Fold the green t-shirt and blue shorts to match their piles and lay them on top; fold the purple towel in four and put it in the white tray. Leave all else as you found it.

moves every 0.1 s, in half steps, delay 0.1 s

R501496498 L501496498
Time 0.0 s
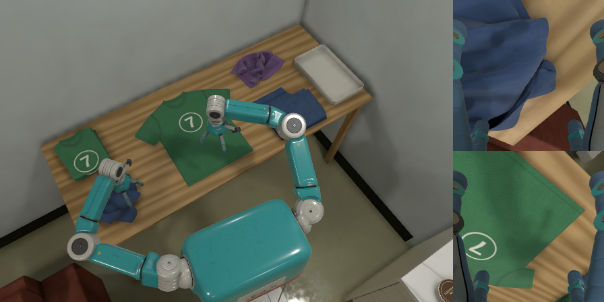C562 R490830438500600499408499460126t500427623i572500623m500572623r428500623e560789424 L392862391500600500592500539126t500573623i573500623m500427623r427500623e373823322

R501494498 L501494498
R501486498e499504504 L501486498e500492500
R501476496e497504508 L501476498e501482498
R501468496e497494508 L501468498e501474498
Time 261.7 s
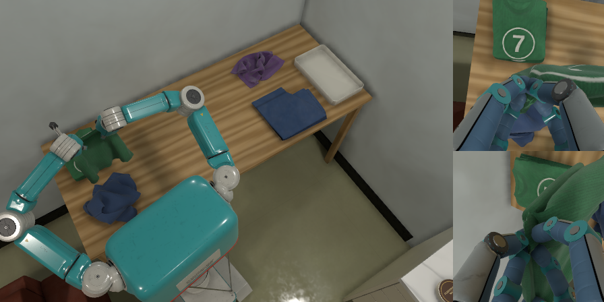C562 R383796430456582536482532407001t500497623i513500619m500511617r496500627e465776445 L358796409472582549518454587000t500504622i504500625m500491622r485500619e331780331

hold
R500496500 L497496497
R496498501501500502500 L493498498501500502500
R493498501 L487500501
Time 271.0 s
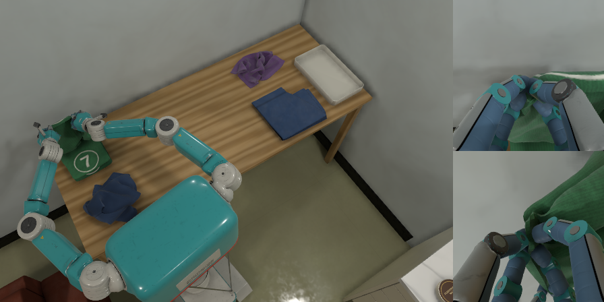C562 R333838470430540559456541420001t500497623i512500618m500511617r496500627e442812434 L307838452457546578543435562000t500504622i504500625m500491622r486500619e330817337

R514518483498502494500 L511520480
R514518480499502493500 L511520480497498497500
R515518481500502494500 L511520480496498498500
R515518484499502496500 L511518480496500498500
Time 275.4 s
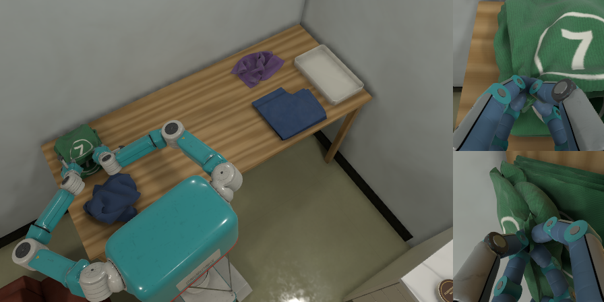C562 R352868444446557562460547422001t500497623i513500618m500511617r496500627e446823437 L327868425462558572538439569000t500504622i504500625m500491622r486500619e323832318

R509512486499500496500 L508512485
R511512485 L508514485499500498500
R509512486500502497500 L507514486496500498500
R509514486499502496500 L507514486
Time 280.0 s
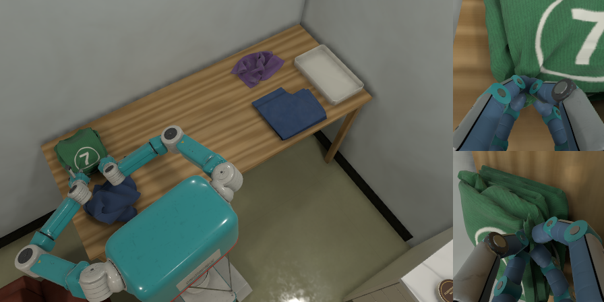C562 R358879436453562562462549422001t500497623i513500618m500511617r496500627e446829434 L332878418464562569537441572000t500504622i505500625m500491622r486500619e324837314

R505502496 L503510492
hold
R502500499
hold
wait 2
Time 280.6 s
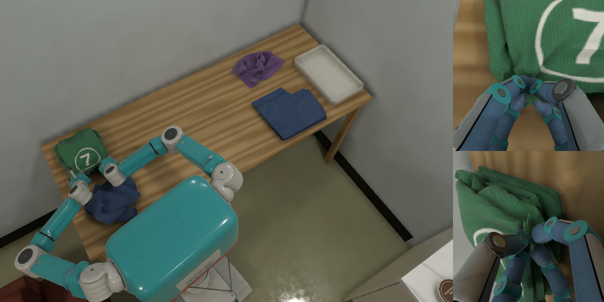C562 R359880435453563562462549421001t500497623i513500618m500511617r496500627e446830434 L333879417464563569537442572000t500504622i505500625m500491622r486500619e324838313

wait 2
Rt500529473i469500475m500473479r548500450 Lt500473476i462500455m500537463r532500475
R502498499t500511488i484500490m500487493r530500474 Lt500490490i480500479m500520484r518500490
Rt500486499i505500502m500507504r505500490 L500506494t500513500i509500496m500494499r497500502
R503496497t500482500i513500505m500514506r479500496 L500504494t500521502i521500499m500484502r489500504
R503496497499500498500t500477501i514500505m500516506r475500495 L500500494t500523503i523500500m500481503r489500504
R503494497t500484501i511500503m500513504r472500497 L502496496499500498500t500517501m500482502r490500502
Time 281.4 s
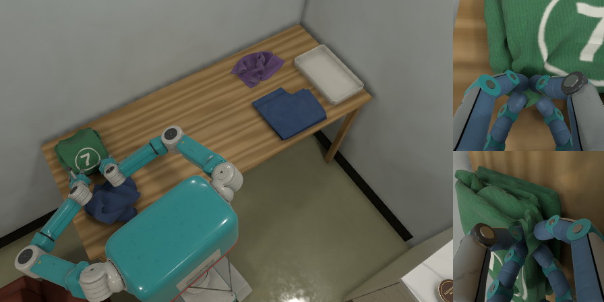C562 R359880435453563562462549421017t500487622i517500621m500517620r494500623e446830434 L333880416464563568537442573014t500514621i512500621m500487621r481500621e324838313

R502494496t500494500i504500500m500505501r488500500 L505496496t500505500i507500501m500492501r496500501
R502494496t500500501m500499500r498500502 L503494497t500499500i501500501m500499500r499500500
R503496495t500505499i491500497m500490497r505500500 L502494496t500495499i494500498m500508498r508500497
R505496496499500498500t500512495i480500492m500479491r517500494 L502494496499500498500t500488496i483500493m500519493r519500492
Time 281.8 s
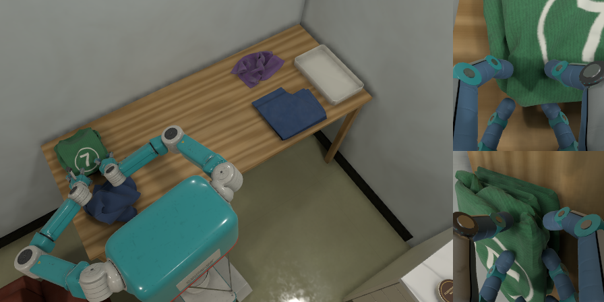C562 R359879434454564561463549421041t500473623i527500623m500528624r471500622e446829434 L333880416464564568536443573043t500528623i527500623m500472623r473500623e324838313

R503496497t500519491i471500486m500472485r526500488 Lt500482492i474500487m500527487r527500487
Rt500512495i482500492m500483492r517500493 L503496497t500488495i483500492m500517492r517500492
R502496496t500503500i496500500m500497500r504500500 Lt500496499i495500499m500505499r505500499
R503496497t500498502i502500503m500501503r499500502 L502496496498500501500t500501502i501500503m500499502r500500502
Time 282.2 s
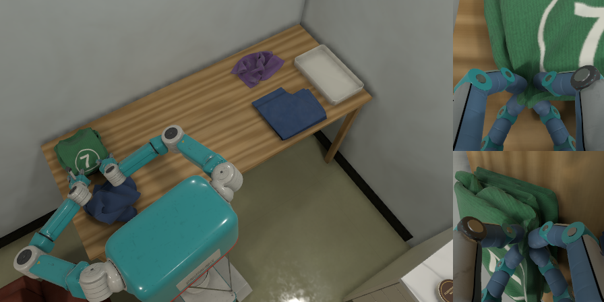C562 R360879434454565561463548421009t500486618i507500616m500508616r487500617e446829435 L333879415465565568536443574012t500515618i511500616m500490617r490500617e323837312

Rt500498502i503500503m500503503r498500502 Lt500502502i503500503m500497503r498500503
Rt500498502i504500503m500503503r497500502 Lt500502502i504500503
Rt500498502i504500502m500504502r497500502 Lm500497502r498500502
Ri504500502m500503502r497500502 Lt500501501i503500502
Rt500499501m500503502r497500502 Lm500498501r498500501
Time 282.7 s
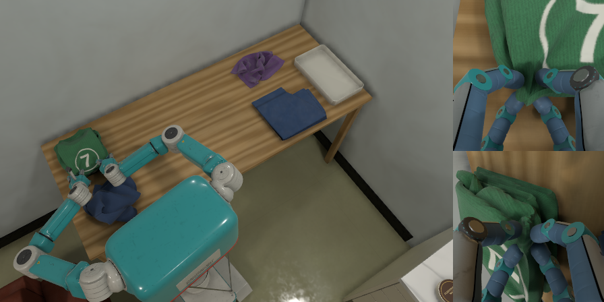C562 R360879434454565561463548421017t500483621i512500620m500513621r483500621e446829435 L333879415465565567536443574019t500518622i515500621m500486621r486500621e323837312

Li502500501m500498501
Rt500499501i502500501 Lr499500501
Lt500501501i502500501r499500501
Ri501500501m500501500r499500500 Lm500499501
R503494495499500498500t500498500i503500501m500503500r498500500 L502494496499500498500t500502501i503500501m500497501r497500501
R506490489496500498500t500493500i509500501m500509501r493500501 L506490492t500507500i508500501m500491501r492500501
R512482484495500497500t500489500i515500501m500514501r489500501 L511484482495500497500t500511500i512500501m500487501r486500501
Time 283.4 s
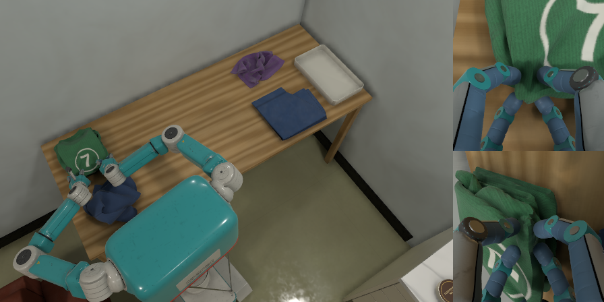C562 R360879433454565560463548420023t500480623i516500622m500517622r479500622e446829435 L334879414465566567536444575025t500520623i519500623m500482622r482500623e323837312

R517478480493500495500t500490501i514500501m500514501r490500501 L514480477493500495500t500510500i511500500m500488500r487500500
R520472480490498495500 L514472477490500495500m500492500
R521468484488498492500t500497500r497500500 L513466481488500492500e489464502
R518464493485500492500e509472516 L508460488486500491500
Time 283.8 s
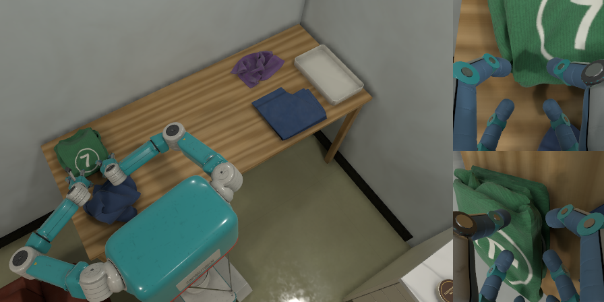C562 R364874429456570556465544417048t500469624i531500623m500531623r469500623e447827437 L336874410467571563534447578048t500531623i530500623m500470623r469500623e322834311

R514460504482500492500 L502458493488500492500
R514458509482498492500 L497456497489500494500
R518460511482498492500 L493454498489500494500
R519458513482498492500 L492452499488500492500
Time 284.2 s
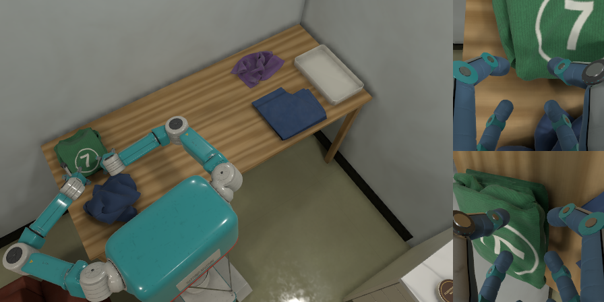C562 R367866430460580546469535412050t500468623i532500624m500532623r469500623e450821440 L336866409472578556531452582050t500532623i531500623m500469623r468500623e320825313

R520458514482498492500 L489452499488500492500
R523456520481498490500 L487448501489502494500
R524456521481498490500 L486446502491502492500
R524456524482498492500 L483446504491500492500
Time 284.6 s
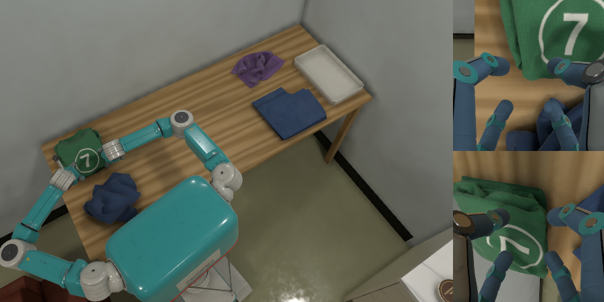C562 R372858434465588533472524407050t500468623i532500624m500532623r469500623e454817445 L334856409476584549530458586050t500532623i531500623m500469623r468500623e319818315

R526456527485498492500 L478446506489500494500
R524460527485498492500 L481450506489500494500
R521466524486500493500 L484456506492500494500
R516474518490500495500 L485464507495500497500
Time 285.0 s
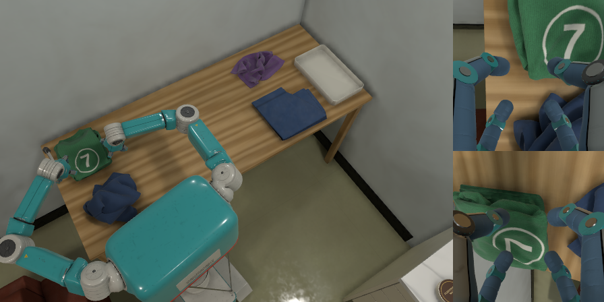C562 R377850439470593522474514404050t500468623i532500624m500532623r469500623e459813448 L329846410481589542527463589050t500532623i531500623m500469623r468500623e320811318

R512480514495500497500 L488474505496500498500
R507488508 L494486502
hold
R502496499500500500500 L502496499
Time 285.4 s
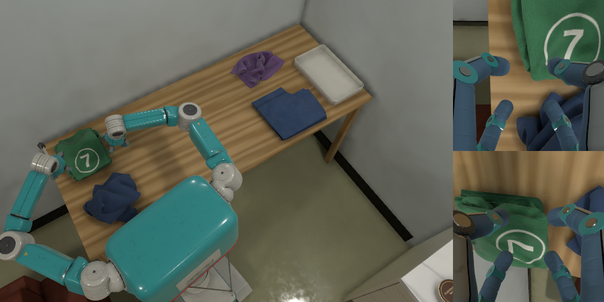C562 R379847442472594519475511404050t500468623i532500624m500532623r469500623e461811450 L327842411482590540527465590050t500532623i531500623m500469623r468500623e321808320

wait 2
L500498500
L498498504501500502500
L498498510
L498496515504500502500
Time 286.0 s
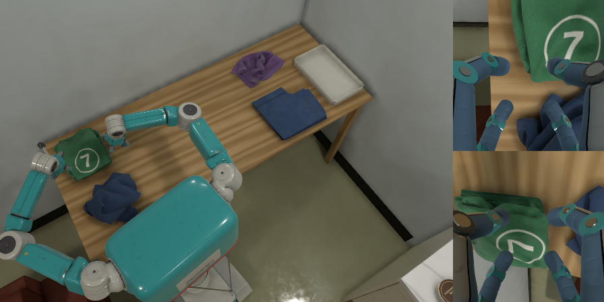C562 R379846442472594518475511404050t500468623i532500624m500532623r469500623e461811450 L327842412482590540527465590050t500532623i531500623m500469623r468500623e321808320

L496498520505500503500
L496498522507500505500
L495500525507500505500
L492500528507500505500
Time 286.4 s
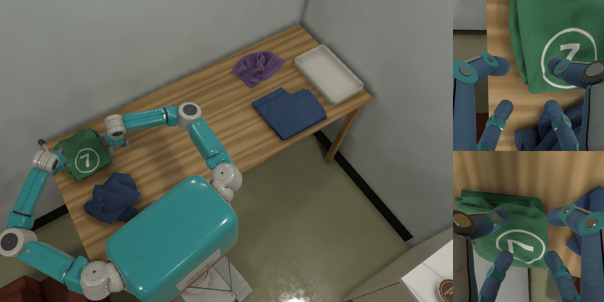C562 R379846442472594518475511404050t500468623i532500624m500532623r469500623e461811450 L326842417480587544528462588050t500532623i531500623m500469623r468500623e322808323

L492502533508500506500
L492504536511498506500
L492506536511498506500
L491508535511500506500
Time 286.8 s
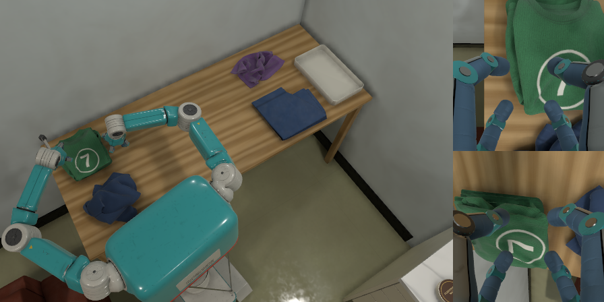C562 R379847442472594518475511404050t500468623i532500624m500532623r469500623e461811450 L324843425476584549529458586050t500532623i531500623m500469623r468500623e324810327

L492508536509500508500
L491508535509500508500
L492508533511500506500
L491512532511500506500
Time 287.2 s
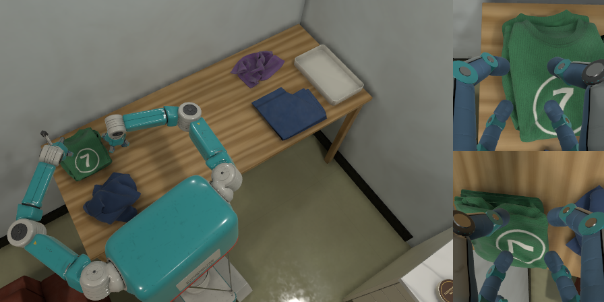C562 R379847442472594518475511404050t500468623i532500624m500532623r469500623e461811450 L321845433472578555531453583050t500532623i531500623m500469623r468500623e326812331

L494512532512500508500
L494512532512500508500
L494512529511498506500
L492514528509498508500
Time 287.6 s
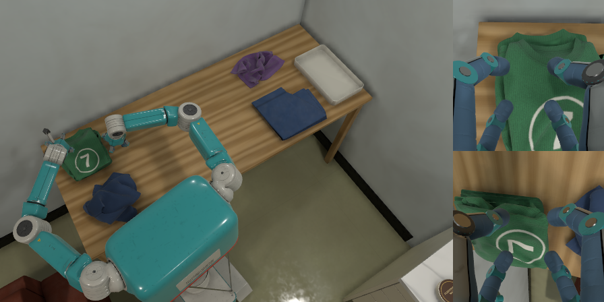C562 R379847442472594518475511404050t500468623i532500624m500532623r469500623e461811450 L320848440468572561534448579050t500532623i531500623m500469623r468500623e329815335

L492514528509500508500
L494514527511500506500
L494518527
L492522528505500503500
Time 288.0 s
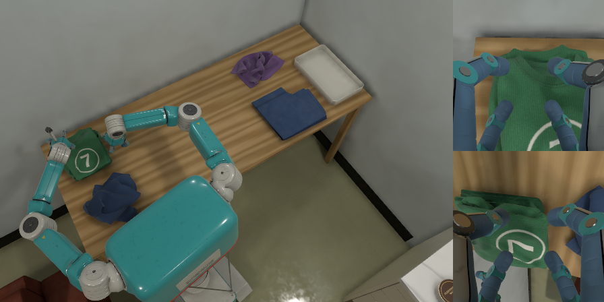C562 R379847442472594518475511404050t500468623i532500624m500532623r469500623e461811450 L318852447464566566536444575050t500532623i531500623m500469623r468500623e331818338

L494524529
L494528527503500503500
L494530521503500503500
L496534517504500502500
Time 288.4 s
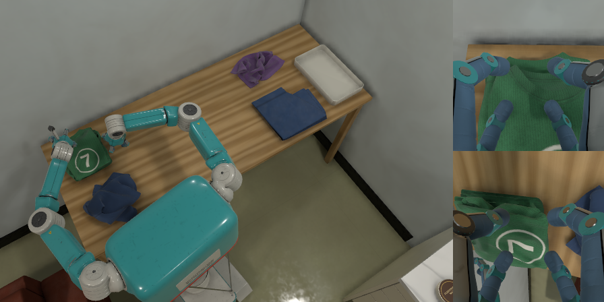C562 R379847442472594518475511404050t500468623i532500624m500532623r469500623e461811450 L316858453463564568537443574050t500532623i531500623m500469623r468500623e336821343

L498534510504500502500
L500532506
L500530500
L502528499
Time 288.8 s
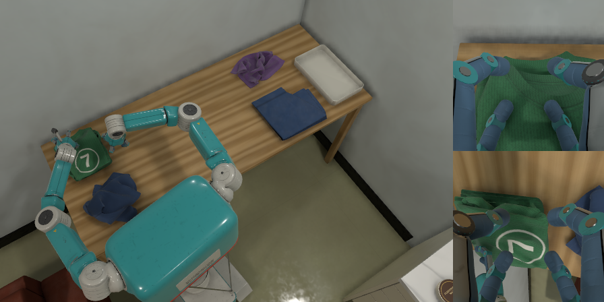C562 R379847442472594518475511404050t500468623i532500624m500532623r469500623e461811450 L315866455463562569537442573050t500532623i531500623m500469623r468500623e340825346

L502524499
L500522497
L502520499
L502516499
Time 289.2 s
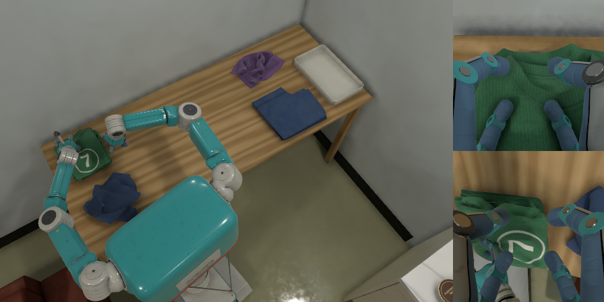C562 R379846442472594518475511404050t500468623i532500624m500532623r469500623e461811450 L315872455463562569537442572050t500532623i531500623m500469623r468500623e341828346

L502512499
L500508497
L502504499m500498501
hold
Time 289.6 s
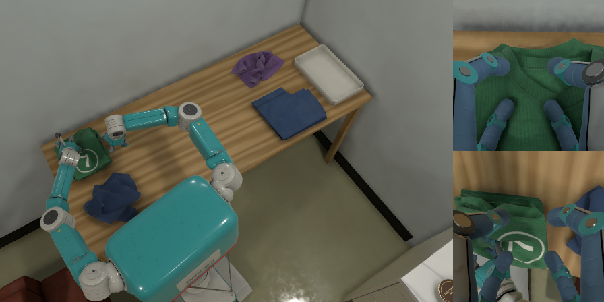C562 R379846442472594518475511404050t500468623i532500624m500532623r469500623e461811450 L315874455463562569537442572048t500532623i531500623m500470623r469500623e342830347

Lm500496501
hold
Lm500496501r499500501
hold
Lm500495501
hold
Lm500495501
Lm500495501r498500500
Lm500494501
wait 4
Lm500494501
L500502497r498500500
hold
hold
Lm500493500
R502498499 L499500498
R504498499499500498500 L499496498m500493501
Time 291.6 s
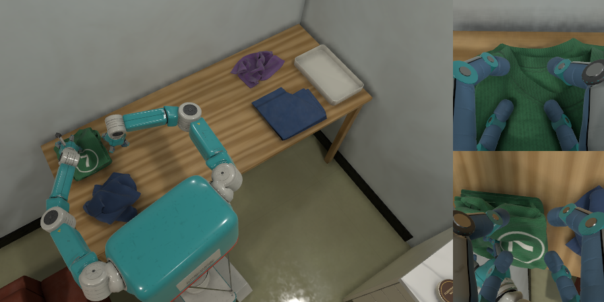C562 R379846442472594518475511404050t500468623i532500624m500532623r469500623e461811450 L316874455463562569537442572049t500532623i531500623m500469623r468500623e342830347

R511498501 L502488499
R517496501499500498500 L500478497
R523496502500500497500 L502470499
R528496502499500496500 L503462500502500499500r499500500
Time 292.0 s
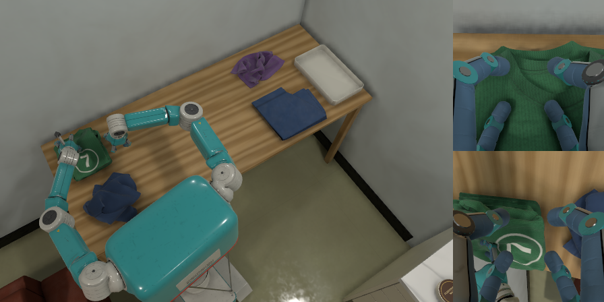C562 R381847442473595518475511404050t500468623i532500624m500532623r469500623e463811451 L315872455463562569537442573054t500532623i531500623m500464624r468500623e342829347

R533498501498500494500 L504460502m500503500r501500500
R535498501499500493500 L506466500502502499500m500505499
R536498498499502493500 L507476502502502499500
R534496497496504495500 L514486507503502497500
